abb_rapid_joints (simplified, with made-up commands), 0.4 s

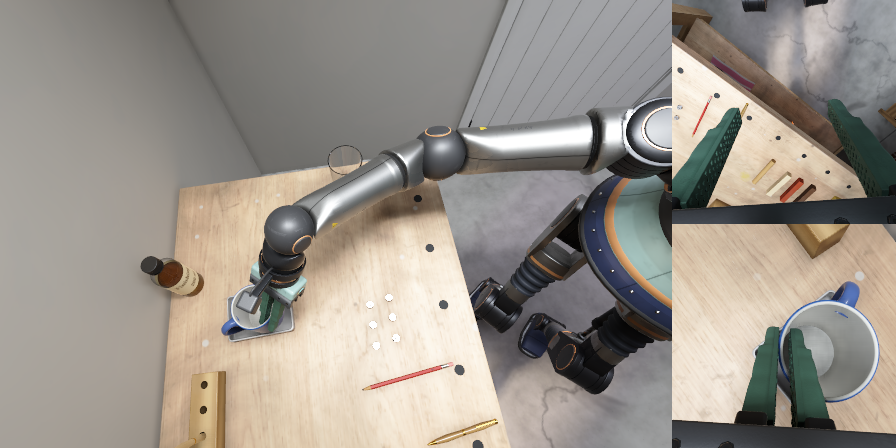R joints 69 58 -43 53 -108 74 -19, 597 -556 79, 53 2 -85, 8 -100 3, 9. L joints 157 -5 -122 59 -17 104 -128, 347 -21 377, 0 0 -100, 0 100 0, 80. Torso joints 308. Camera 550 -378 689, -26 -30 -92, -62 78 -8
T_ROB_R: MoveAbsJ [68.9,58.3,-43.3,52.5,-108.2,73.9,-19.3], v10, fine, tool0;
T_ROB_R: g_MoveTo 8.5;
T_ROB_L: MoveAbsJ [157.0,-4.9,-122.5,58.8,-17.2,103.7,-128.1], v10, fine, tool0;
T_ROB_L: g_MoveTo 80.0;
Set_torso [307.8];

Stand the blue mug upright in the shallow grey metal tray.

T_ROB_R: MoveAbsJ [68.9,58.3,-43.3,52.5,-108.2,73.9,-19.4], v10, fine, tool0;
T_ROB_R: g_MoveTo 29.5;
